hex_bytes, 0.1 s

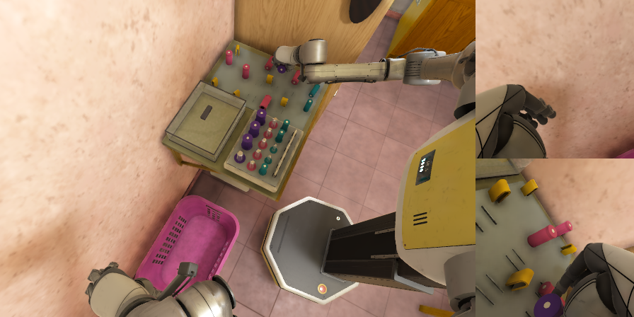R 216 865 765, 17 93 34, -90 0 45, 18, tips 14 25 134, 16 72 136, 7 47 73, -11 44 64. L -179 569 -38, 0 100 0, 94 0 -35, 104, tips 9 10 133, 25 -112 135, 6 -113 135, -11 -113 131. Base. Camera 950, 3 93 37, 100 -3 0

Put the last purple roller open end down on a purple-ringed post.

8847FB70880E8CE7FEF718008008008008008008008007F28008047F3800800800800800800000800800800800800800800800800800800800800800800
